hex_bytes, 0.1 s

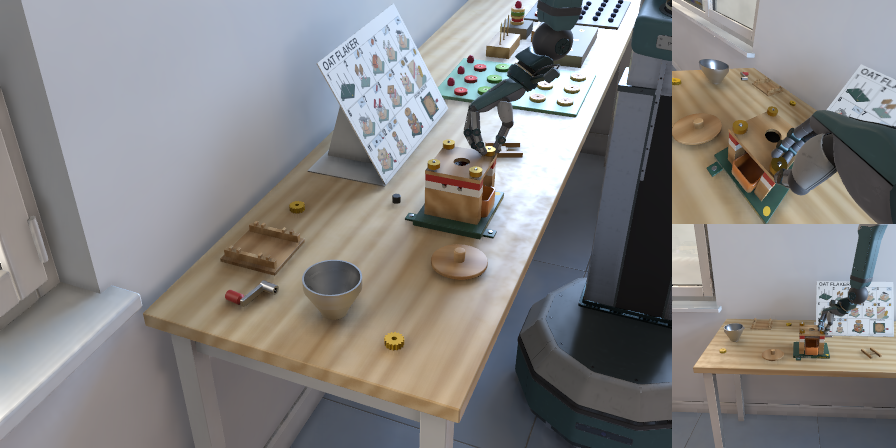R 268 716 1358, -5 93 -35, -99 0 13, 12, tips 4 30 122, 23 55 126, 5 59 124. Base. Camera 849, -3 54 84, 100 5 0

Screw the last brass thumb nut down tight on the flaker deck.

7FD7FB7FE800800800FF38008008008008008008008008007FF8007FD
